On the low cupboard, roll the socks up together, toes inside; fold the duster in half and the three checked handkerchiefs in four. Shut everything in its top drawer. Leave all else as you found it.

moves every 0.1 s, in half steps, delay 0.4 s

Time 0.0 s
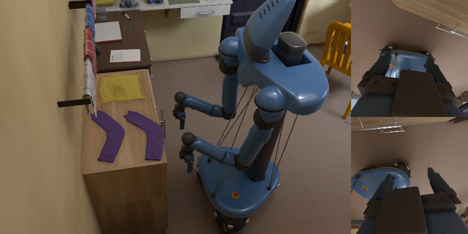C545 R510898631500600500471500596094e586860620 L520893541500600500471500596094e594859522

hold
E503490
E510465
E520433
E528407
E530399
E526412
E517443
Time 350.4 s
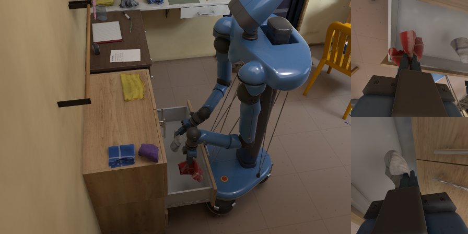C545 R505893602429570488431428487006e584845680 L523883540494600499482500598012e602849551

hold
hold
hold
hold
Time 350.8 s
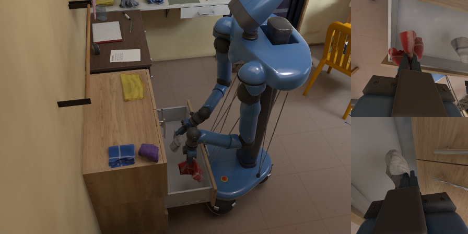C545 R505893602429570488431428487006e584845680 L523883540494600499482500598012e602849551

R486522499
R471544501
R467548502
R469546502
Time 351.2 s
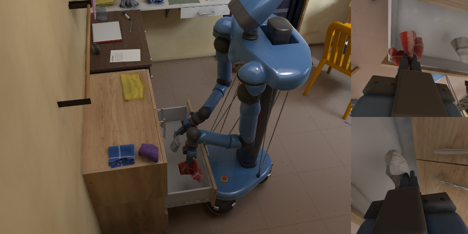C545 R505893602429570488431428487006e584845680 L523883540494600499482500598012e602849551

R467544500
R468540498
R466538496
R464536496
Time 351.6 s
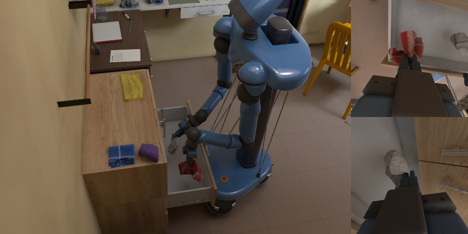C545 R500901602429570488431428487006e584846676 L523883540494600499482500598012e602849551

R461532493
R457530492
R459528492
R463528493
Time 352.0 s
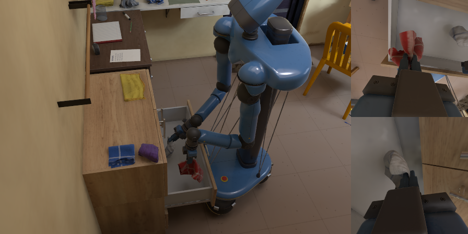C545 R493910602429570488431428487006e582848669 L523883540494600499482500598012e602849551

R470528495
R480530496
R492532499
R502532500500498498500
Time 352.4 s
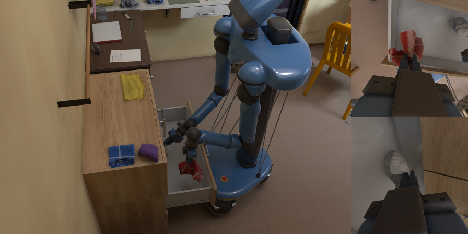C545 R483918600429570488432428487006e577849662 L523883540494600499482500598012e602849551

R506534501501498496500
R506534501501500494500
R510534502501500492500
R516534503502500490490
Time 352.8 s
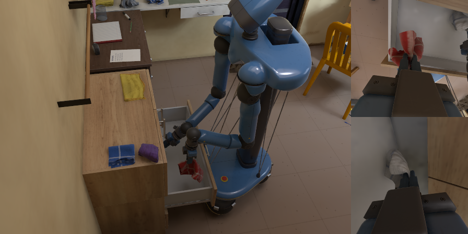C545 R479925599429570488432428487006e572849657 L523883540494600499482500598012e602849551

R524532504502500488500
R531532506503500486500
R539532507503500486500
R541530508501500486500
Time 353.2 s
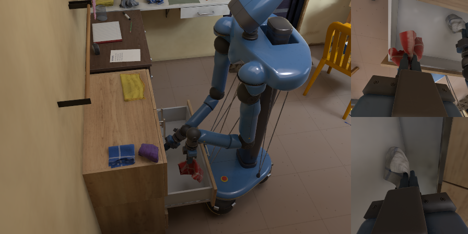C545 R480932599432573488429431486006e570849654 L523883540494600499482500598012e602849551

R539528507503500486500
R537528507503500486500
R537526507503500484500
R537526507503500484500
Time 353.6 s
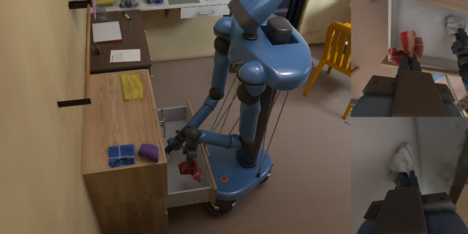C545 R486939600439578489423438485006e570849654 L523883540494600499482500598012e602849551

R535524506503500486500
R533522506503500486500
R531518506503500486500
R528514505503500486500
